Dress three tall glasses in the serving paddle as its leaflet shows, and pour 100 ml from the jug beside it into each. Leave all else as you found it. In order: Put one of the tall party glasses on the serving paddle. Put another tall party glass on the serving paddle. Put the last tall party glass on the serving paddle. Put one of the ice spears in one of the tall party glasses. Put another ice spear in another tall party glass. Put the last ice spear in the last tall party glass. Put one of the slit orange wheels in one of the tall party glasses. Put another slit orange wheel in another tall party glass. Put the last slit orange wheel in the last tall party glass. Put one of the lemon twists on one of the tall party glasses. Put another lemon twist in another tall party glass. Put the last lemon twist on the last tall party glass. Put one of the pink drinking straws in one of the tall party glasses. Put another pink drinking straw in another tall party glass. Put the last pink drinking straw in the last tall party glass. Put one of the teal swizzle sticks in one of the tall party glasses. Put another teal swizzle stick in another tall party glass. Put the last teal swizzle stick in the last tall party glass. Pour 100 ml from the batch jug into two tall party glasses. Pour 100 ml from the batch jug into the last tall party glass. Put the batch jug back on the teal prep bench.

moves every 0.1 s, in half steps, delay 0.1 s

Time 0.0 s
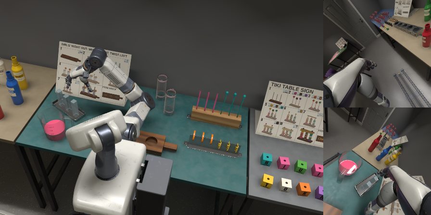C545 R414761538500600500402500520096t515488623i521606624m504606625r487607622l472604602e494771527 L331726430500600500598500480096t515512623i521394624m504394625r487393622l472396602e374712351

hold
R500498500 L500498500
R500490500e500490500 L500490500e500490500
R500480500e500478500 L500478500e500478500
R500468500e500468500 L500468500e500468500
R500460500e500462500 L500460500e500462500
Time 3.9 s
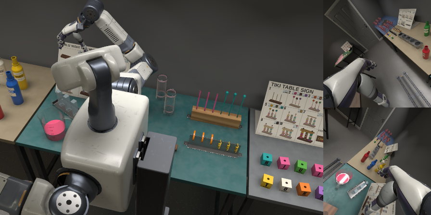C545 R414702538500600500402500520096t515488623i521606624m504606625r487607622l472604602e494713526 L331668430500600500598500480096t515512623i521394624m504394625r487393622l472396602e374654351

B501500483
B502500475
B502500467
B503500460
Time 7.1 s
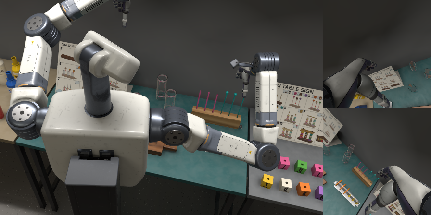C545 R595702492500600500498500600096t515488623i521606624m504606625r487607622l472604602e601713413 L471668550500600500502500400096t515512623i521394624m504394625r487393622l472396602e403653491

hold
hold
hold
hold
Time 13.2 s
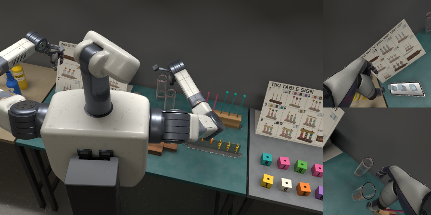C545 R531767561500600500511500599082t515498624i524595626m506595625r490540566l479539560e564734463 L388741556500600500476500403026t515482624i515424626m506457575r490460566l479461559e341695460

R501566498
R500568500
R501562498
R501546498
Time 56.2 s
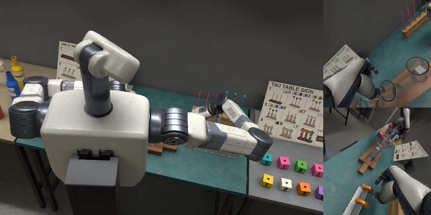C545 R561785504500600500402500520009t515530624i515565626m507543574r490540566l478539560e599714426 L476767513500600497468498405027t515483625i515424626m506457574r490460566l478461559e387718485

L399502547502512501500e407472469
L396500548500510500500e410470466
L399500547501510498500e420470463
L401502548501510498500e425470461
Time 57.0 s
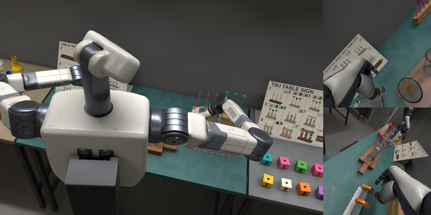C545 R561785504500600500402500520009t515530624i515565626m507543574r490540566l478539560e599714426 L436767532500600498454498411027t515483625i515424626m506457574r490460566l478461559e354706471

L401500546503510499500
L399502547500510500500e469472475
L401500548500510500500
L401502548500510500500
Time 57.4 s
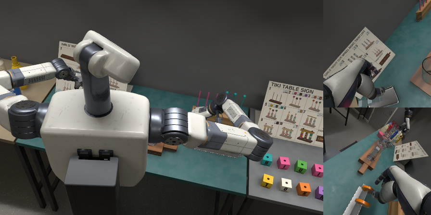C545 R561785504500600500402500520009t515530624i515565626m507543574r490540566l478539560e599714426 L415767542500600499447499415027t515483625i515424626m506457574r490460566l478461559e346701465

L401504546502510501500
L402508544502510501500
L421532534502510501500
L446556524
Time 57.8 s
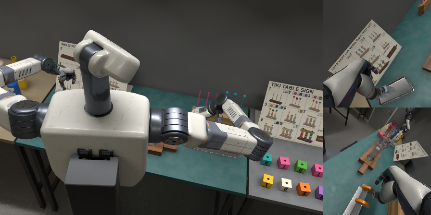C545 R561785504500600500402500520009t515530624i515565626m507543574r490540566l478539560e599714426 L396768551500600500442500419027t515483625i515424626m506457574r490460566l478461559e344699462

L474562513500504500500
L492546505
L500526500
hold
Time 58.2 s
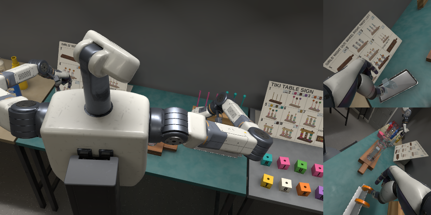C545 R561785504500600500402500520009t515530624i515565626m507543574r490540566l478539560e599714426 L390779554500600499440500420027t515483625i515424626m506457574r490460566l478461559e346705463

hold
L500500500
hold
hold
hold
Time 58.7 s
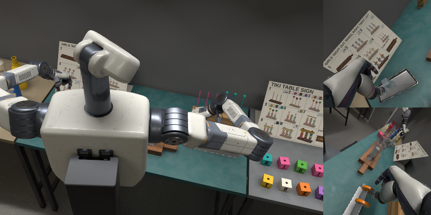C545 R561785504500600500402500520009t515530624i515565626m507543574r490540566l478539560e599714426 L390780553500600500440500420027t515483625i515424626m506457574r490460566l478461559e347706463

L498500499
R494500504500498500500 L491500496500498500500 B500500497
R487500512500496500500 L479500492500496500500e488490491 B500499493
R478500517500494500500 L471500487500496500500 B500499488
R473500522500494500500 L463500484500494500500 B499498484
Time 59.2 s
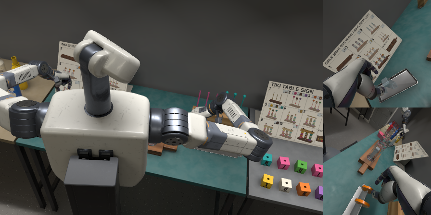C545 R561785504500600500402500519009t515530624i515565626m507543574r490540566l478539560e598715426 L390780553500600500440500420027t515483625i515424626m506457574r490460566l478461559e346705464

R470500523500494500500 L458500482500492500500 B499498481
R468500522500492500500 L458498480500492500500 B500498481
R473500520 L463498484500494500500 B500498484
R478500517500496500500 L470502489500496500500 B500499488
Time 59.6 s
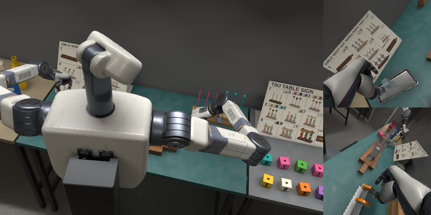C545 R561785503500600500402500520009t515530624i515565626m507543574r490540566l478539560e598720424 L391780553500600500440500420027t515483625i515424626m506457574r490460566l478461559e346703465

R488500510 L483502494 B500499493
R494500504500498500500
hold
hold
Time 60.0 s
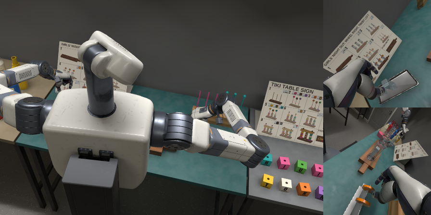C545 R561785504500600500402500520009t515530624i515565626m507543574r490540566l478539560e597722424 L391780554500600500439500421027t515483625i515424626m506457574r490460566l478461559e346703465

hold
R500500500
hold
hold
L501514498
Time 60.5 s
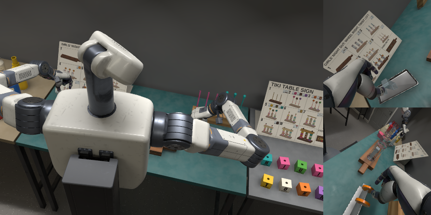C545 R561785504500600500402500520009t515530624i515565626m507543574r490540566l478539560e597722424 L391780554500600500439500420027t515483625i515424626m506457574r490460566l478461559e346703465

L501532498
L499546497
L498546499
L501542498
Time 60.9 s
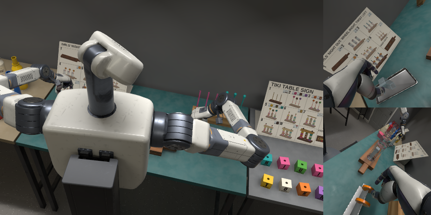C545 R561785504500600500402500520009t515530624i515565626m507543574r490540566l478539560e597722424 L391786553500600500439500420027t515483625i515424626m506457574r490460566l478461559e348705465

L501530498500498500500
L499516497
hold
hold
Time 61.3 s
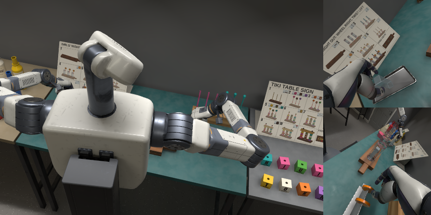C545 R561785504500600500402500520009t515530624i515565626m507543574r490540566l478539560e597722424 L391791553500600500440500420027t515483625i515424626m506457574r490460566l478461559e349709466

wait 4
Lt500494500i500507500
hold
Li500507500
Lt500495500i500507500
Lt500495500i500507500
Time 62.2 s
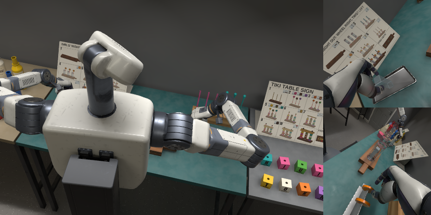C545 R561785504500600500402500520009t515530624i515565626m507543574r490540566l478539560e597722424 L391791553500600500440500420019t515477625i515430626m506457574r490460566l478461559e349709466

Lt500495500i500508500
Lt500495500i501508500
Lt500497499i501505499
Lt500492498i501508497m500500499r500500499l501499499
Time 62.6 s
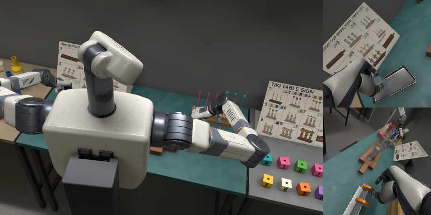C545 R561785504500600500402500520009t515530624i515565626m507543574r490540566l478539560e597722424 L391791553500600500440500420012t515474625i515437627m506457574r490460566l478461559e349709466

L500502500t501489497i502510496m500500497r500500497l501499497
L499490502i501509497
L502468501t501489497i501510497m500500497r500500497l501500497
L508440497m500500497r500500497l500500498
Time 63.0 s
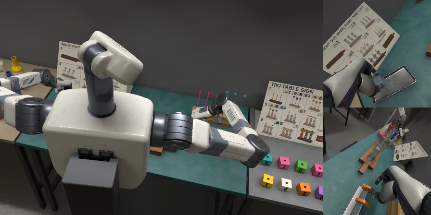C545 R561785504500600500402500520009t515530624i515565626m507543574r490540566l478539560e597722424 L391791553500600499440500420011t515473625i516438626m507456572r490460563l479460557e349709466

L521420489500496500500m500500497l500500498
L543418478500490500500m500500497r500500497l500500498e476452489
L563426464500484500500
L578436457500480500500m500500497r500499497l500499498
